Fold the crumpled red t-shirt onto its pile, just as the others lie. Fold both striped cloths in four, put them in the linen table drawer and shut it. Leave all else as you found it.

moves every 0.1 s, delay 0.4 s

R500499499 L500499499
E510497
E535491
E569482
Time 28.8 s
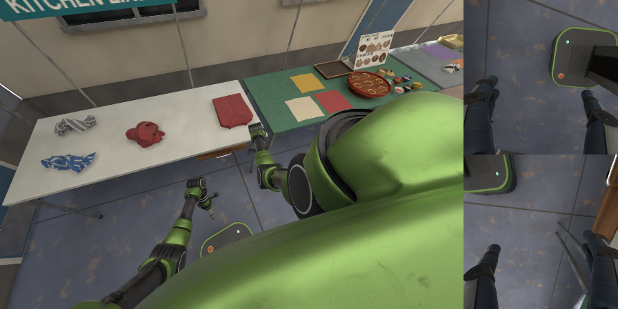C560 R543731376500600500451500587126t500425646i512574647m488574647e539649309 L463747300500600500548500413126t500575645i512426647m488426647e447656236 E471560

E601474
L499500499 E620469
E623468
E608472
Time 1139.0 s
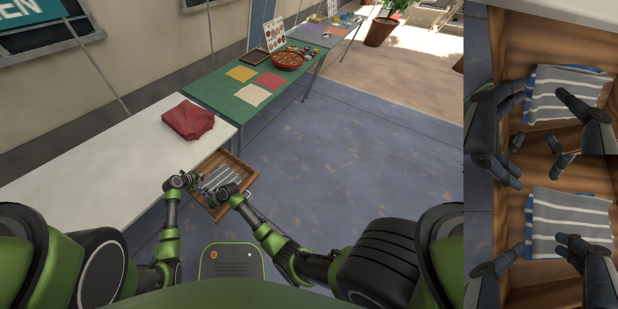C556 R471721328476585546564478574045t500468645i512531647m488530647e550659249 L449719347511597520564478574046t500532645i512469647m488469647e445659238 E500555

R502481500 L500481501
R502487499502500501500 L500486501499500498500
R501492499
hold
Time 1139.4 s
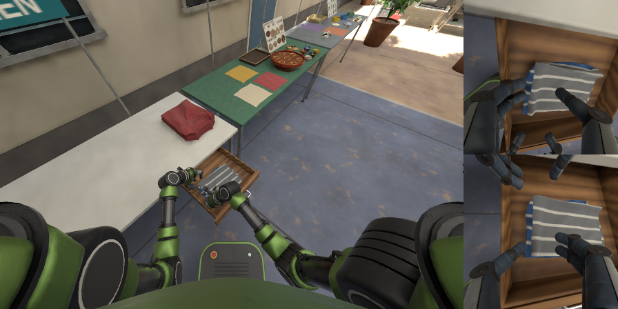C556 R472713328474584548563477574045t500468645i512531647m488530647e552660247 L448711348514597519564477574046t500532645i512469647m488469647e445660239 E500555

hold
hold
hold
R506498500500500501500 L498495498500500501500
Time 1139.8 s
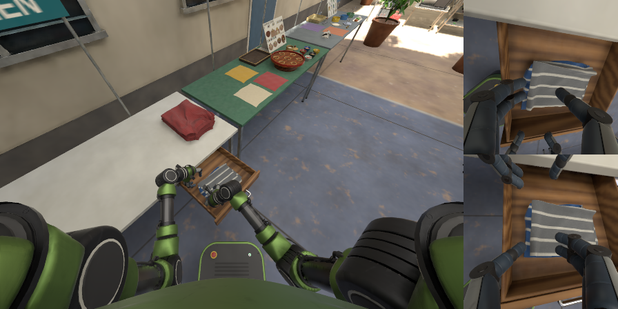C556 R472709328473582550563476574045t500468645i512531647m488530647e553660246 L448706348516597518563476574046t500532645i512469647m488469647e445660240 E500555

R512496501499500503500 L495489497499500503500
R522493502498499507500 L489480495497500506500
R532490503497499511500 L483471494495500508500
R543487503496498514500 L477462492493500511500
R551486504495498516500 L472456490492499512500
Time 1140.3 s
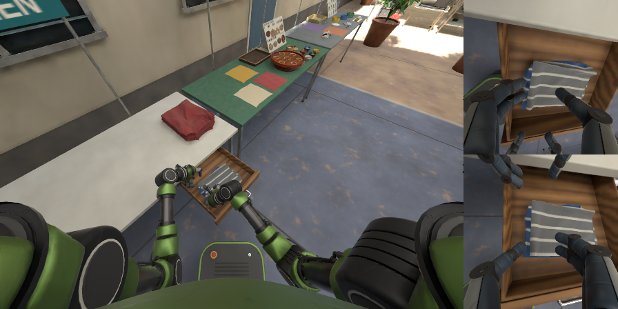C556 R473709328473582550563476574045t500468645i512531647m488530647e553660245 L448706348516597518563476574046t500532645i512469647m488469647e445660240 E500555

R554487503496498516500 L468453488492499513500
R554490503498498514500 L465453487494499512500
R553496501500498511500 L462455485496499510500
R552500500501499509500 L459457484499500508500
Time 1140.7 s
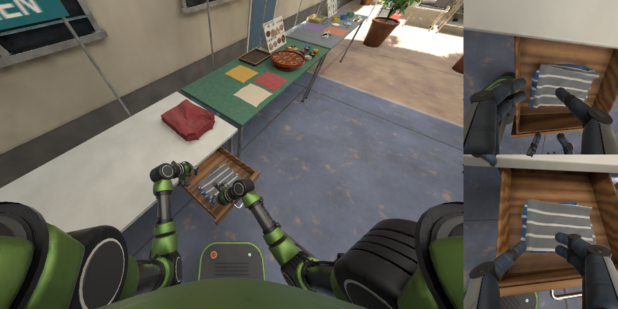C556 R483706329463580546565487575045t500468645i512531646m488530647e556660241 L442697346507599513565486575046t500532645i512469647m488469647e444660242 E500555

R551505498502499506500 L457459483501500506500
R549508497503499505500 L456461483502500505500
R545508497503499504500 L459465483503500504500
R540508497503500503500 L463469485502500504500
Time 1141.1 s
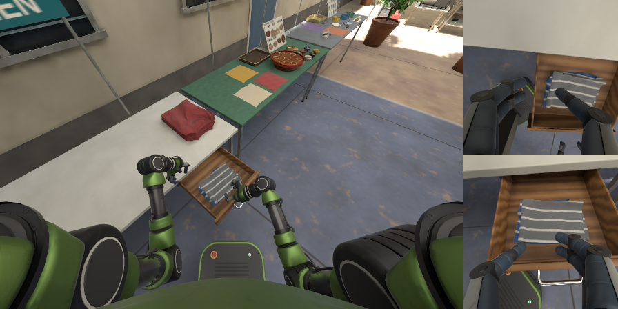C556 R499703330450575543564498577045t500468645i512531646m488530647e556659235 L431683342495600507565498576046t500532645i512469647m488469647e443660247 E500555

R531506498502500502500 L472476488502500503500
R523505498 L480482491501500503500
R514503499501500500500 L488490494
hold
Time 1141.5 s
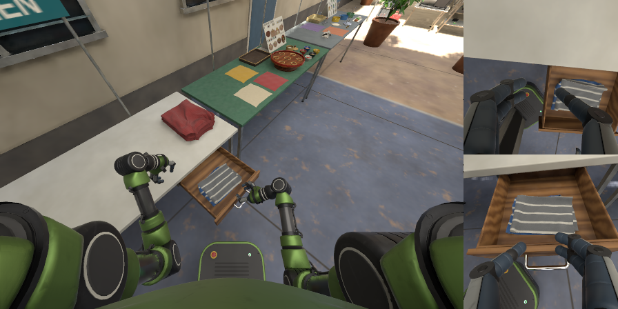C556 R515705329444570545563500578045t500468645i512531646m488530647e554659232 L417671337490599510565499576046t500532645i512469647m488469647e441659250 E500555

hold
L500499499
hold
hold
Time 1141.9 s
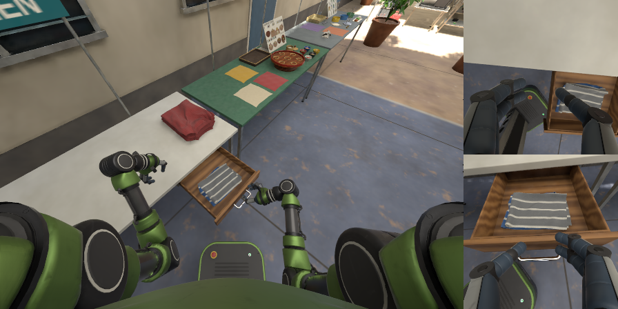C556 R522706329443568546563500578045t500468645i512531646m488530647e553659232 L411665335487599511565500576046t500532645i512469647m488469647e439659252 E500555

R500502499 L500501499
R500508499e500509500 L500508499e500509500
R500518499e500518500 L500517499e500518500
R500527499e500526501 L501527499e501526499
R500533499e500529501 L501532499e502529497
R500533499e500529501 L501533499e501529497
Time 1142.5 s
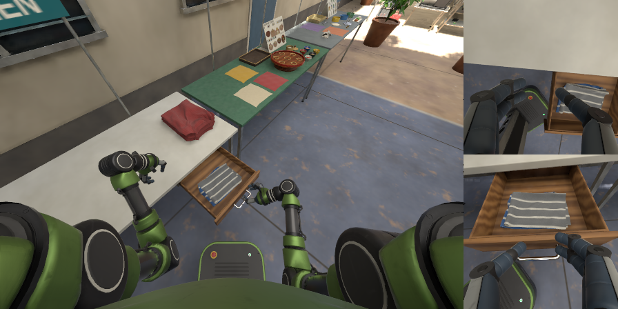C556 R522707329443568546563500578045t500468645i512531646m488530647e553659232 L410665335487599511565500576046t500532645i512469647m488469647e439659252 E500555

R500531499e500529501 L500531499e501529498
R500526499e500529500 L500526499e500528501
R500519499e500527500 L500519499e498526504
hold
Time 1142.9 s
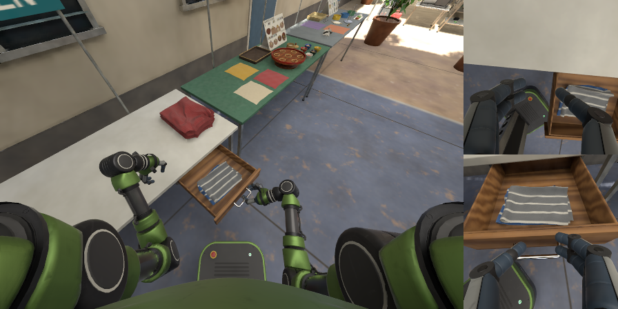C556 R522708329443568546563500578045t500468645i512531646m488530647e553658232 L410666335487599511565500576046t500532645i512469647m488469647e439658252 E500555

hold
hold
hold
R500501499
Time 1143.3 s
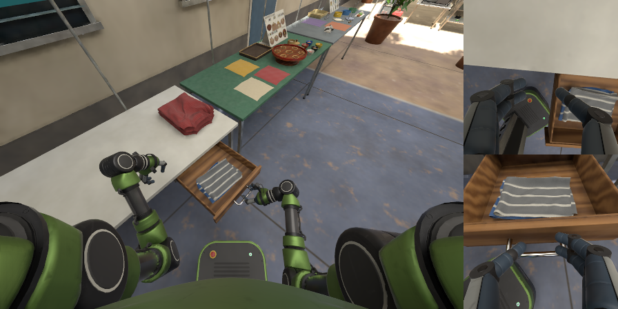C556 R522707329443568546563500578045t500468645i512531646m488530647e553658232 L410666335487599511565500576046t500532645i512469647m488469647e439658252 E500555

R499502500500500501500
R497504501501501502500
R495506502
R494508503502502502500
R492510503502502503500
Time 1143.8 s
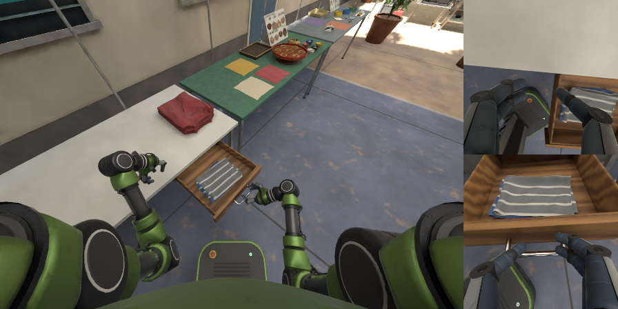C556 R522706329443568546563500578045t500468645i512531646m488530647e553659232 L410665335487599511565500576046t500532645i512469647m488469647e439659253 E500555

R492509504502502503500
R491507504
R491505506501501501500
R490502506
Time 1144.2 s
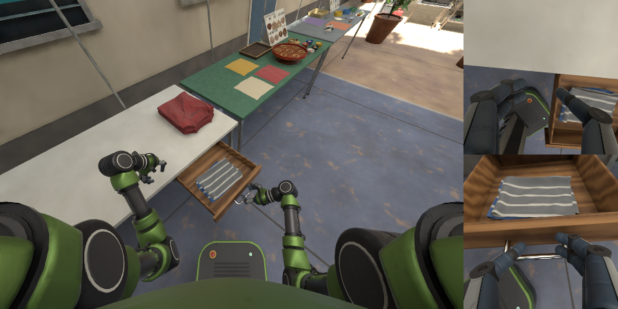C556 R520708330443567547564500577045t500468645i512531646m488530647e553659232 L410665335487599511565500576046t500532645i512469647m488469647e439659253 E500555

R488501508
R487500510
R484500512
R482500515i500500501
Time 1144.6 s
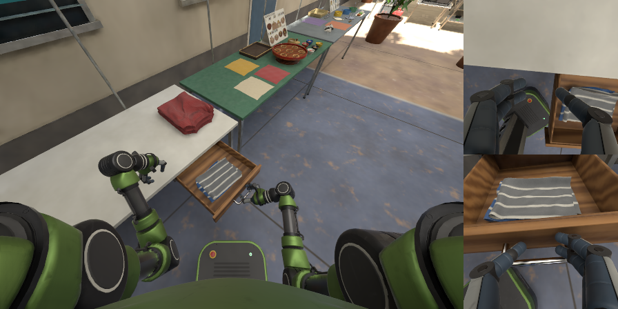C555 R517711331442565549565500576045t500468645i512530646m488530647e553659233 L410665335487599511565500576046t500532645i512469647m488469647e439659253 E500555

R479500517
R477500518
R476499519
R476499519
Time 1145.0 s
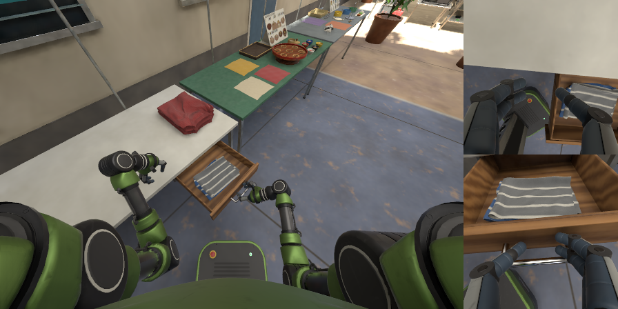C555 R513711335442565550565500576045t500468645i512531646m488530647e554659235 L410665335487599511565500576046t500532645i512469647m488469647e439659253 E500555

R476499520
R475499520i500499500
R475499520
R475499519
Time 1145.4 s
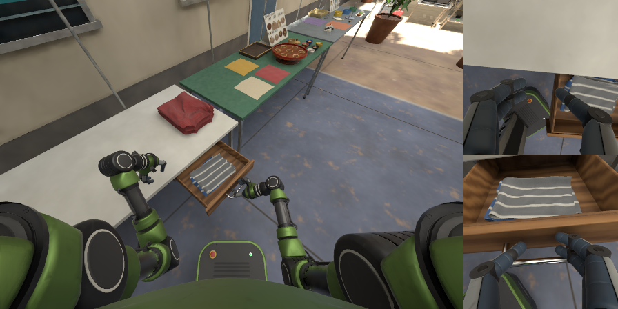C556 R506711340442565550565500576045t500468645i512531647m488530647e554660240 L410665335487599511565500576046t500532645i512469647m488469647e439659253 E500555

R476499519
R476499519
R476499519i500498500
R476500519
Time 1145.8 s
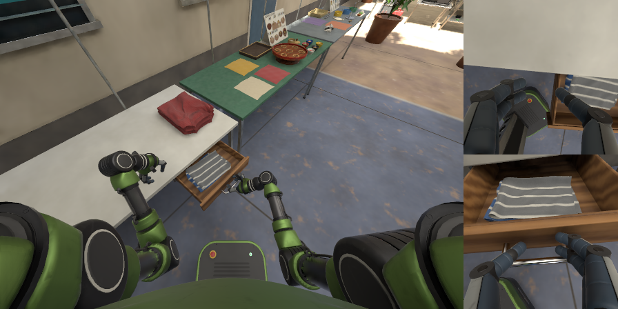C556 R499711347442565550565500576045t500468645i512531647m488530647e554660247 L410665335487599511565500576046t500532645i512469647m488469647e439659253 E500555

R475499520
R475499520
R475499520
R476499519i500497500
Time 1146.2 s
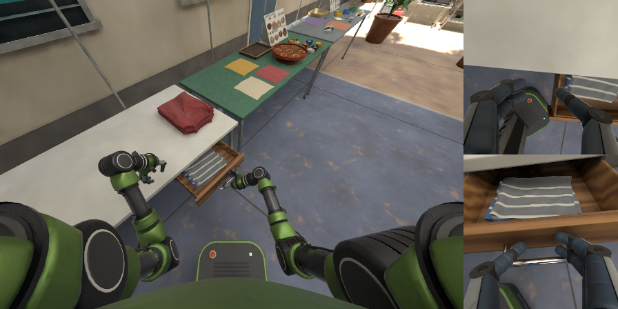C556 R491711353442565550565500576045t500468645i512531647m488530647e552659254 L410665335487599511565500576046t500532645i512469647m488469647e439659252 E500555

R476499519
R476499519
R475499519
R475499519
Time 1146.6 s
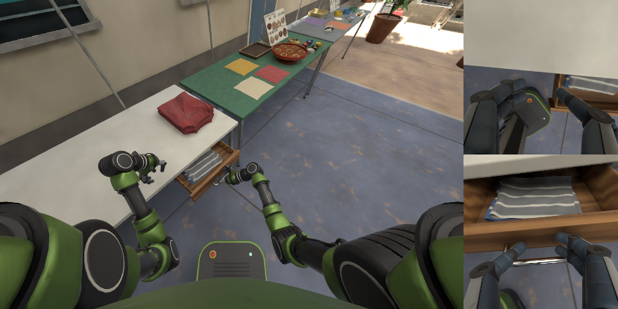C556 R484711359442565550565500576045t500468645i512531647m488530647e550658262 L410665335487599511565500576046t500532645i512469647m488469647e439659252 E500555

R476499519
R476499519i500497499
R477499519
R478499517
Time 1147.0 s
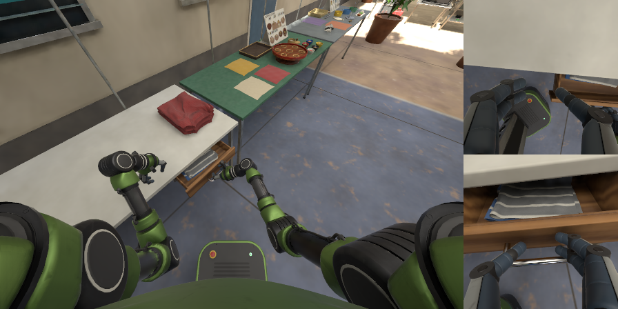C556 R476711365442565550565500576045t500468645i512531647m488530647e546655270 L410665334487599511565500576046t500532645i512469647m488469647e439659252 E500555

R481499515
R485499513i500499500
R487499510
R489499509
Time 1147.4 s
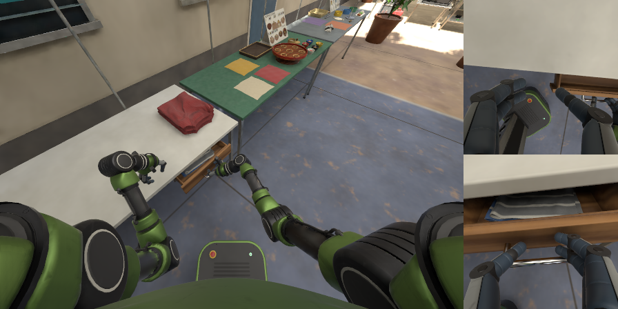C556 R469711372442565550565500576045t500468645i512530646m488530647e542652278 L410665334487599511565500576046t500532645i512469647m488469647e439659252 E500555

R490499508i500500501
R490499508
R491499507i500500501
R491499507
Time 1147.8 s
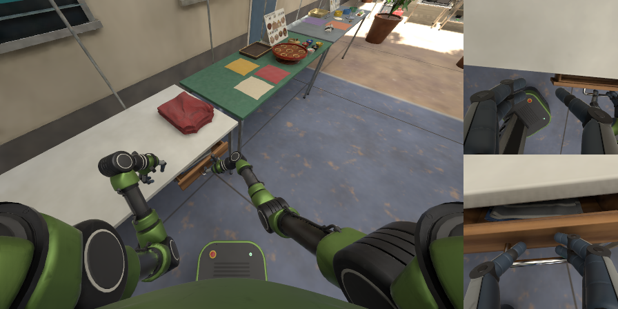C556 R464711376442565550565500576044t500468645i512529646m488530647e538648284 L410665334487599511565500576046t500532645i512469647m488469647e439659252 E500555

R492499507
R492499506i500501500
R494499505
R496499503
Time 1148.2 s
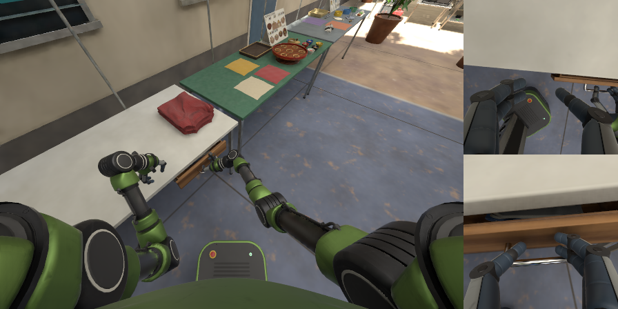C556 R461711378442565550565500576045t500468645i512530647m488530647e536646288 L410665334487599511565500576046t500532645i512469647m488469647e439659252 E500555

R498499502
hold
Ri500501501
Ri500502501
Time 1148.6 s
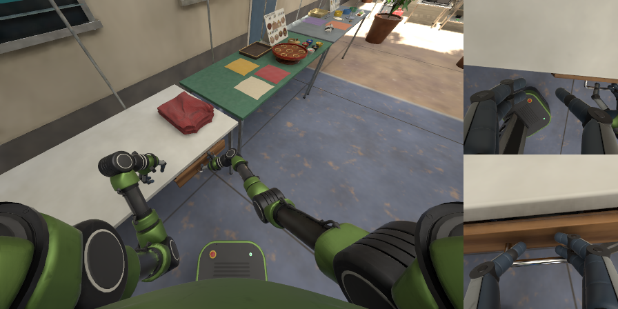C556 R458711380442565550565500576045t500468645i512530646m488530647e534643291 L410665334487599511565500576046t500532645i512469647m488469647e439659252 E500555

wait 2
R500500500
hold
R499499501
R498499502i500503500
R497499503
R496499503
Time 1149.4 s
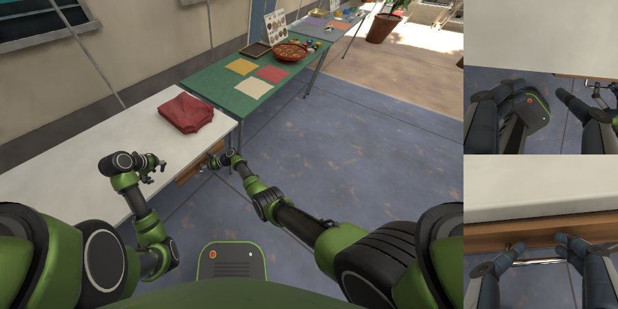C556 R458711381442565550565500576045t500468645i512530647m488530647e533643293 L410665334487599511565500576046t500532645i512469647m488469647e439659252 E500555

R496499503
R496499503i500503501
R496499504
R496499504
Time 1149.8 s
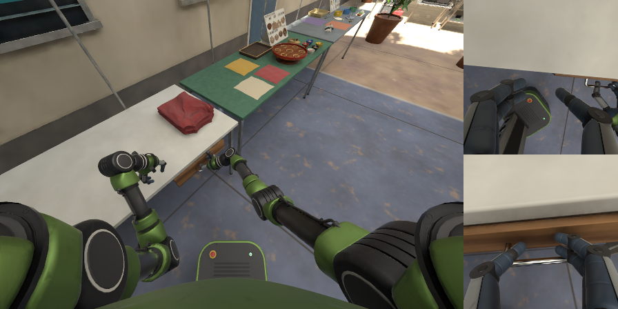C556 R457711381442565550565500576045t500468645i512530646m488530647e533642294 L410665334487599511565500576046t500532645i512469647m488469647e439659252 E500555

R497499504
R497499503
hold
R499499502
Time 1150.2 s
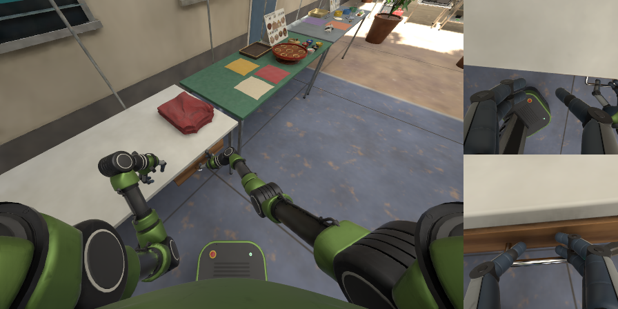C556 R456711383442565550565500576045t500468645i512531646m488530647e532640296 L410665334487599511565500576046t500532645i512469647m488469647e439659252 E500555

R500499501
hold
hold
R501499500
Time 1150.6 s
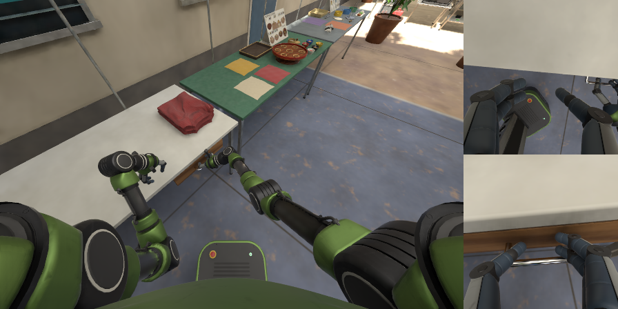C556 R454711384442565550565500576045t500468645i512531647m488530647e530638298 L410665334487599511565500576046t500532645i512469647m488469647e439659252 E500555

hold
R500499501
R499499501
R499499502
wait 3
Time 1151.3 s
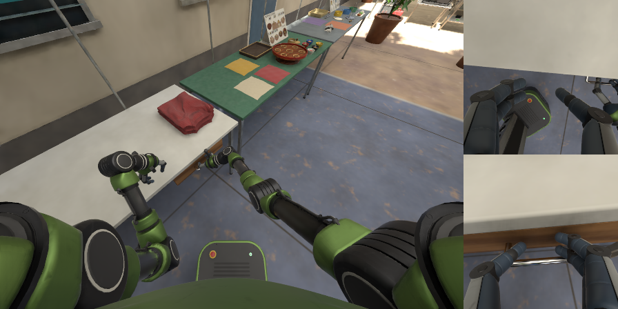C556 R454711384442565550565500576045t500468645i512530646m488530647e530637298 L410665334487599511565500576046t500532645i512469647m488469647e439659252 E500555

Ri500504502
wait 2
R500498500t500492500i500514502m500509500 L500498499t500508500i500492500m500491500
R502497498t500483500i500526501m500517500 L501497499t500517500i500483500m500483500
R505495496t500476500i500538498m500524500 L501495497t500524500i500476500m500476500
R509493493t500480500i500540496m500520500 L502494496t500520500i500480500m500480500
